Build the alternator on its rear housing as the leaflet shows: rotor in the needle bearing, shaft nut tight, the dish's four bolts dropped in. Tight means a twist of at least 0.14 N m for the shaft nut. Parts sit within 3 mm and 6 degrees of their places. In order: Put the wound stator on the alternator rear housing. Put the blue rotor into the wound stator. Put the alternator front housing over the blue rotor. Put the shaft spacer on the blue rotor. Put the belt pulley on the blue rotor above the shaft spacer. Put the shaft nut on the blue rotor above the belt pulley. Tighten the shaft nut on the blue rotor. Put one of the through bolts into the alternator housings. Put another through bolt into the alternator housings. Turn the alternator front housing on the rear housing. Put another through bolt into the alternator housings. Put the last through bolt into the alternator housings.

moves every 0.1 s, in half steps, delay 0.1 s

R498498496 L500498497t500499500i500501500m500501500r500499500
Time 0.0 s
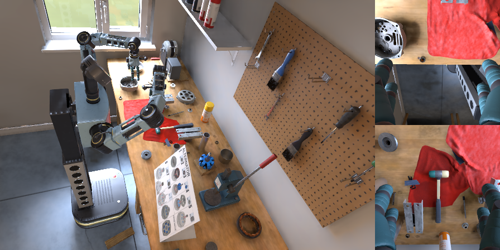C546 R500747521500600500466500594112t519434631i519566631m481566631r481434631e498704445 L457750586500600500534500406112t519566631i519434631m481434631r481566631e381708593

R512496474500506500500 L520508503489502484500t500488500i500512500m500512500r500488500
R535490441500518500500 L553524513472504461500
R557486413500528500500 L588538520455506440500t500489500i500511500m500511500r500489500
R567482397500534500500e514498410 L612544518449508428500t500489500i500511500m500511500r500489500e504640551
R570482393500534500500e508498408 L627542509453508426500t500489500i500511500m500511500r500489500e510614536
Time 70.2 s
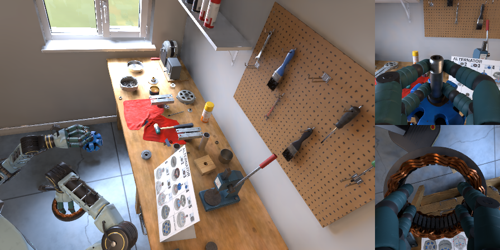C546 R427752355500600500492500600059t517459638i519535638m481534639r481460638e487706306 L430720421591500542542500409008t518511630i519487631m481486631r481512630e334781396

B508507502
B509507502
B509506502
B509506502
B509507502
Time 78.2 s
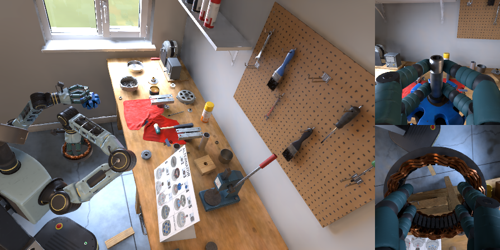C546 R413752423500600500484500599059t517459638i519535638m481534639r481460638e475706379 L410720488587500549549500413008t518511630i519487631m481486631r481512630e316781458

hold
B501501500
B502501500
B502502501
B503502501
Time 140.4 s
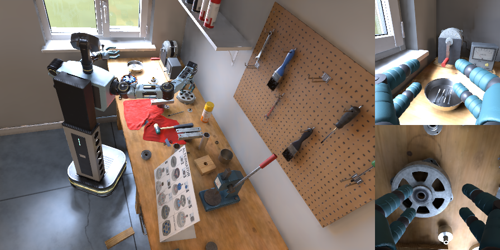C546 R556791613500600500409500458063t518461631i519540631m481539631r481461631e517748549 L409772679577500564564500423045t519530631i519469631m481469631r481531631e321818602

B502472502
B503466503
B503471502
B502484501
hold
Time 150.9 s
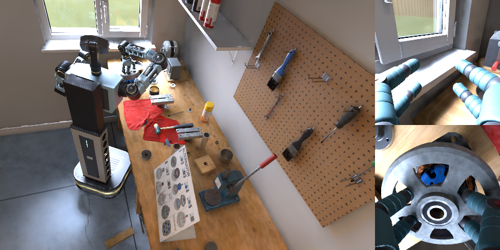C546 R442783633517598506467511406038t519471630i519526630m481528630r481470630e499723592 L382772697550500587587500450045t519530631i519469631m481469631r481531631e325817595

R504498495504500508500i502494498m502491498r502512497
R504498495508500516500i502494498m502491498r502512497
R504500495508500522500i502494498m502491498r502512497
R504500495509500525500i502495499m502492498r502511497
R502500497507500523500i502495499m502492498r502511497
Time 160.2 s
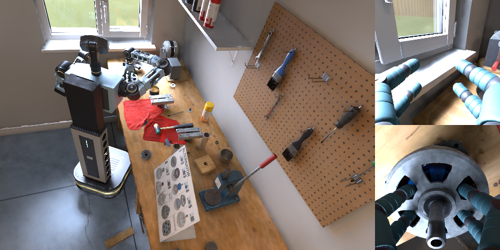C546 R443795633500600500476500403056t519463631i519536631m481536631r481462631e506732591 L382772697550500587587500450045t519530631i519469631m481469631r481531631e325817595

hold
Rm500503500
R501496498
R501488498
R500476497m500502500
R500458497e498482493
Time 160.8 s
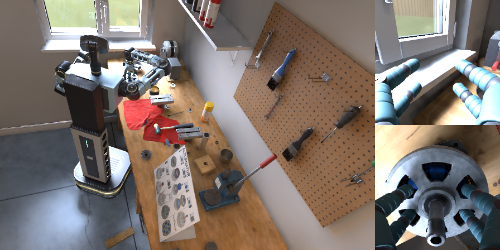C546 R443794633500600500477500403061t519461631i519539631m481540631r481461631e506732591 L382772697550500587587500450045t519530631i519469631m481469631r481531631e325817595

R500446497e496476492
R500456497m500499500
hold
hold
Rm500499500
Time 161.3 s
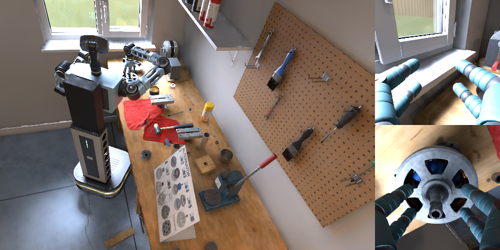C546 R442786632500600500477500403061t519461631i519539631m481540631r481461631e506729590 L382772697550500587587500450045t519530631i519469631m481469631r481531631e325817595

hold
hold
R500466497t500503500i500496500m500496500r500504500 L543492490476500512500t500498500i500504500m500504499r500497500
R502434497t500506499i500490499m500491499r500509499 L583486481452498526500t500494499i500510498m500510498r500491498
R512408501500504500500t500502500i500496500m500497500r500503500 L612486460432498536500t500498500i500504500m500504500r500496500
R528400506500508500500t500499500i500502500m500501500r500498500e497468480 L613492438427498539500t500501500i500499500m500499500r500501500e573422650
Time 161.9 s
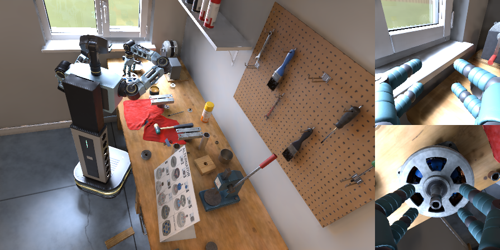C546 R442780633500600500477500403053t519465630i519534631m481535631r481466631e506727589 L390772696549517585587499450037t519527630i519474630m481474630r481526630e329816601

R553406516500516500500e505474474 L600498416428498541500r500504501e552400642
R577416524500524500500e514482468 L583502400431496540500e542386626
R598446533500530500500e526498470 L568502389436496537500e542384606
R612482538500534500500e531512473 L561502382439498533500e541384587
R612526538500534500500e536526477 L554500378443500532500e516360581
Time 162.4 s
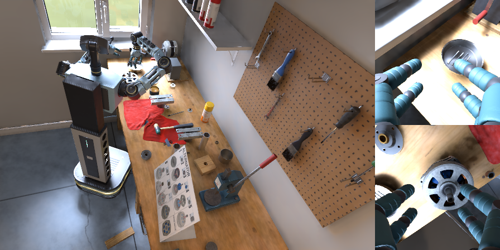C546 R456764637500600500463500407058t519463631i519537631m481537631r481463631e508723584 L410773678537566566588498453041t519529631i519472631m481472631r481529631e341798628

R601554533501532498500 L544500375447500530500e499342570
R568552523 L532498373448500528500e496340555
L524498372449498526500e510356536
R509514502500504497500 L519494371449498524500e527378521
R501502498e498502503 L519492368452498523500e537398511
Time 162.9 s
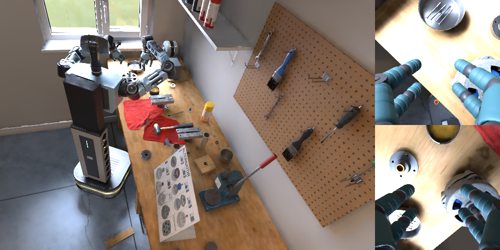C546 R472771643500600500448500414058t519463631i519538631m481538631r481462631e514728580 L418773652520590539589500454042t519529631i519472631m481471631r481529631e344768642

L519490368453500522500e539408502
L517490367454500520500e538412497
L516490365454500520500e535414491
L512492370458498518500e533422487
L508494405469498514500e523446490
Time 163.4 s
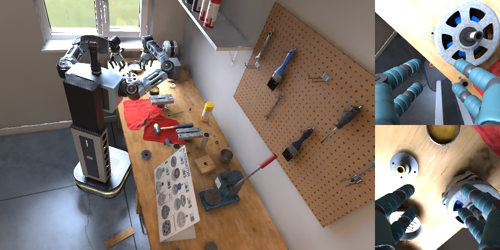C546 R472771643500600500448500415058t519463631i519538631m481538631r481462631e514728580 L422772625505599511589501455042t519529631i519472631m481471631r481529631e352748642

Le512474494
L500498477489500501500
hold
hold
hold
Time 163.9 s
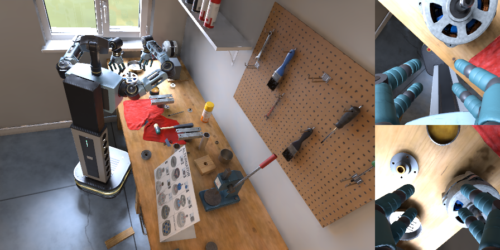C546 R472771643500600500448500415058t519463631i519538631m481538631r481462631e514728580 L422771616500600501590500456042t519529631i519472631m481471631r481529631e355741641

hold
hold
R497498498 L498500496
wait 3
B500500499
B499502494
B498506484
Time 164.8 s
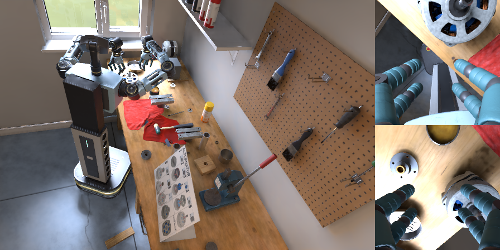C546 R472771643500600500448500415058t519463631i519538631m481538631r481462631e514728580 L423772615500600500590500456042t519529631i519472631m481471631r481529631e355741641

L497500498 B497511471
B496515460
R494498498 B494518450
B493522441
B493525433
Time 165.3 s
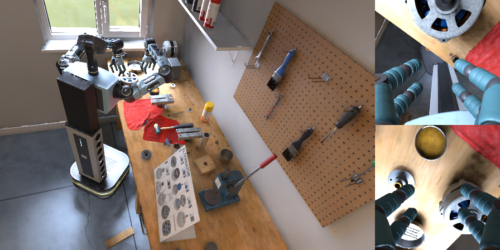C546 R477771632500600500437500423058t519463631i519538631m481538631r481462631e511728566 L425772612500600500583500444042t519529631i519472631m481471631r481529631e360741646

B493527427
B493528423
B492529421
B492529422
B492528424
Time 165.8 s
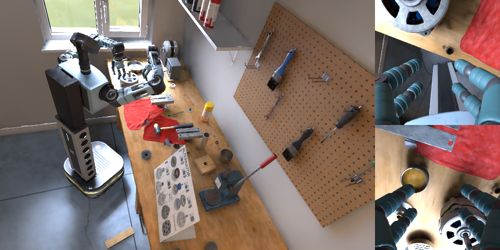C546 R484771608500600500418500443058t519463631i519538631m481538631r481462631e498728537 L428772603500600500564500423042t519529631i519472631m481471631r481529631e375741653

B493527427
B493525432
B494522440
B495519449
B496515459
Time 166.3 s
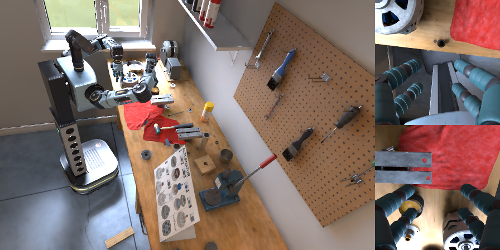C546 R484771586500600500406500466058t519463631i519538631m481538631r481462631e479728512 L428772595500600500543500410042t519529631i519472631m481471631r481529631e390741657

B496511470
B497506483
hold
hold
hold
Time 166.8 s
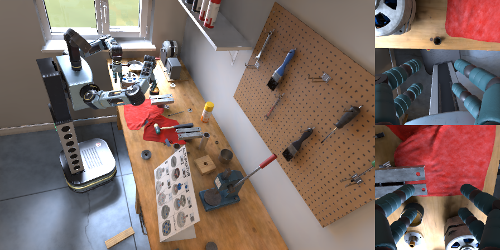C546 R482771579500600500404500473058t519463631i519538631m481538631r481462631e471728505 L428772593500600500536500407042t519529631i519472631m481471631r481529631e396741657

hold
hold
L497542500e490496510
L500584497e483492515
L501618498500502500500e487508517
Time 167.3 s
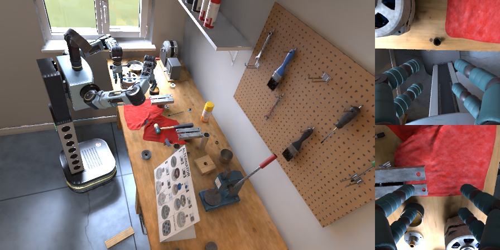C546 R483771579500600500404500473058t519463631i519538631m481538631r481462631e471728505 L428775592500600500536500407042t519529631i519472631m481471631r481529631e395741657

L503622500
L500590500
L497548500498502499500
hold
hold
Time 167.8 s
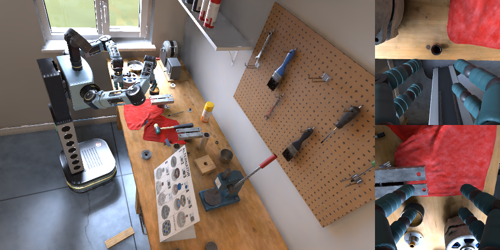C546 R483771580500600499404500473058t519463631i519538631m481538631r481462631e471728505 L429793592500600500535500406042t519529631i519472631m481471631r481529631e394745660

L497500500
L497500500
hold
hold
L499500502
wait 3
L494530501
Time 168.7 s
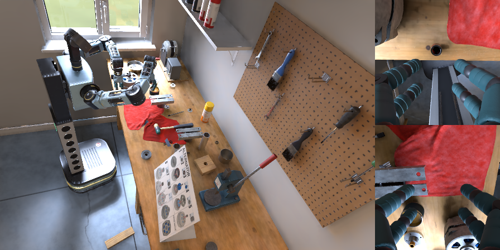C546 R483771579500600499404500473058t519463631i519538631m481538631r481462631e471728505 L429794592500600500535500406042t519529631i519472631m481471631r481529631e394745660

L492560501
L489584501
L489588501
L489584501
L492576501
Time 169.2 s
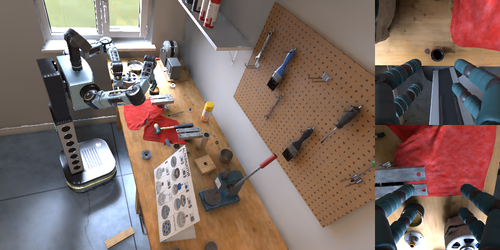C546 R483771579500600500404500473058t519463631i519538631m481538631r481462631e471728505 L428805593500600500535500406042t519529631i519472631m481471631r481529631e394750661

L496558499
L496542499
L497522500
L497510500
hold
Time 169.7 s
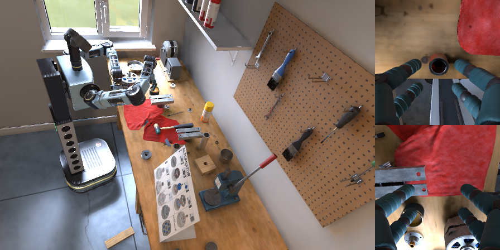C546 R483771579500600499404500473058t519463631i519538631m481538631r481462631e471728505 L427817593500600500535500406042t519529631i519472631m481471631r481529631e394756661

hold
hold
Lt500489500i500511500m500511500r500488500
hold
Lt500489500i500511500m500511500r500488500
Lt500498499i500503499m500503499r500497499
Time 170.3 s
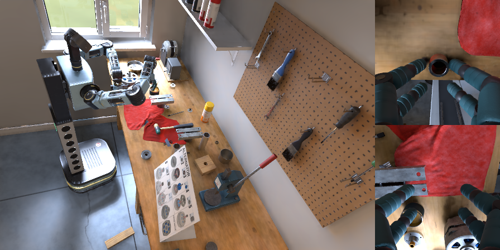C546 R483771579500600499404500473058t519463631i519538631m481538631r481462631e471728505 L427817593500600500535500406025t519520631i519480631m481480631r481520631e394756661

Lt500494498i500510497m500509497r500491497
Lt500490496i500517493m500516494r500485493
Lt500487496i500520492m500518493r500482493
hold
Lt500487496i500520492m500508497r500492497
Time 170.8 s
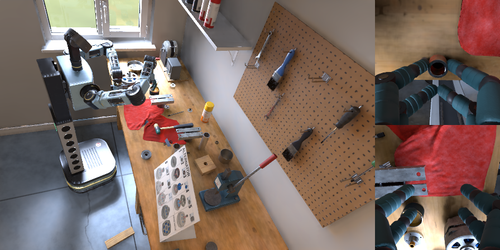C546 R483771579500600499404500473058t519463631i519538631m481538631r481462631e471728505 L427817593500600500535500406019t519518630i519483630m481494626r481506626e394756661

Lt500491498i500514496m500502500r500498500
Lt500495499i500509498m500497502r500503502
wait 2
L497486500
L498472499
L498456499
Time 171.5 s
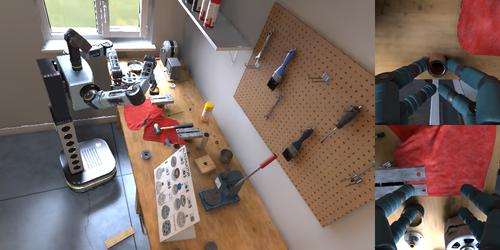C546 R483771579500600499404500473058t519463631i519538631m481538631r481462631e471728505 L427816593500600500535500406020t519518631i519482631m481491628r481508628e394756661

L497446500502500501500
L499428504502498501500
L501412511503494502500t499494498i500511496m500501499r500499499
L508394529506486502500t499492497i500513495m500503498r500497498
L515384547508478503500t500491497i500516494m500505498r500495498
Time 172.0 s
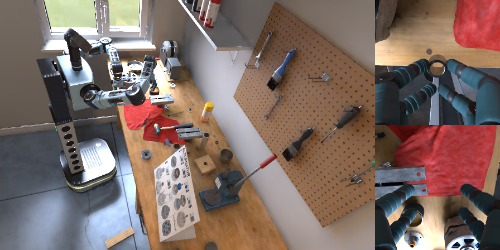C546 R483771579500600499404500473058t519463631i519538631m481538631r481462631e471728505 L428803594500600501536501407020t519518631i519482631m481492628r481508628e393750662

L519380563508472503500t500490496i500517493m500506497r500494497
L522384576508466503500t500489496i500519492m500507497r500493497e467440513
L527392586506460502500t500487495i500521491m500509496r500492496e456430514
L529402596502454501500m500508496e450438519
L532426608495448496500
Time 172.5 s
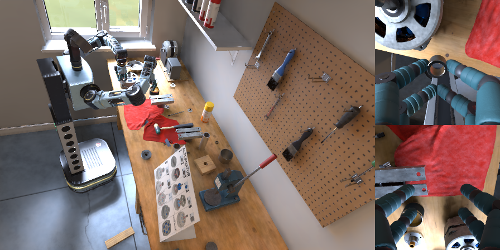C546 R483771579500600499404500473058t519463631i519538631m481538631r481462631e471728505 L432780608497600505556505417018t518517630i519483631m481494627r481506627e388738664

L534452613493448492500
L525476585493462492500
L512490550496478495500
L504496518
Lt500492497i500515494m500502499r500498499
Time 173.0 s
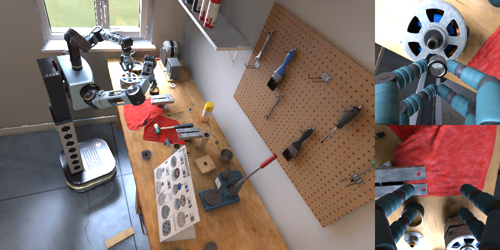C546 R483771580500600499404500473058t519463631i519538631m481538631r481462631e471728505 L438772625500600500576500435018t519517630i519483631m481494627r481506627e378734669

Lt500496499i500510497m500497501r500503501
hold
hold
L498510506512500491500i499509497
L499520512521500483500
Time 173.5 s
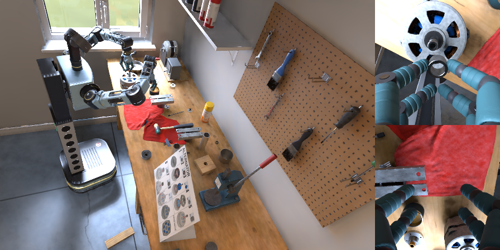C546 R483771580500600499404500473058t519463631i519538631m481538631r481462631e471728505 L438772625500600500577500436020t519518631i519482631m481492628r481508628e378735669

L498526516528500476500
L498528516528500476500
L499526512521500483500
L498522506512500491500
L498516503
